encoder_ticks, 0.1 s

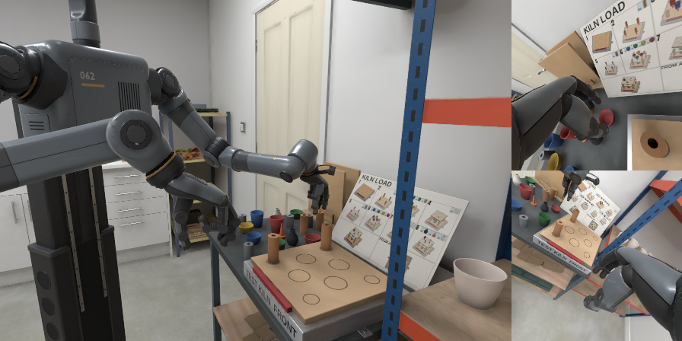R joints 15 55 -32 130 50 -65 11, 486 -130 264, 0 0 -100, 70 72 0, 50, tips 17 13 124, 27 80 125, 6 80 125, -13 40 67. L joints 20 32 -22 85 1 -100 101, 571 402 167, 1 0 -100, -11 -99 0, 42, tips 17 -17 124, 26 -76 125, 6 -76 125, -13 -40 66. Torso joints 881. Base. Camera 782 -541 498, -42 88 -21, 90 43 0
2224,2671,1687,3529,2612,1307,2169,50,17,13,124,27,80,125,6,80,125,-13,40,67,2273,2417,1796,3010,2061,914,3202,42,17,-17,124,26,-76,125,6,-76,125,-13,-40,66,881,0,0,2048

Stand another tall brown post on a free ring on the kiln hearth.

2226,2671,1687,3529,2612,1305,2169,50,17,14,124,26,80,125,6,80,125,-13,40,67,2212,2457,1841,3042,2074,936,3192,43,17,-17,124,26,-76,125,6,-76,125,-13,-40,66,880,0,0,2048
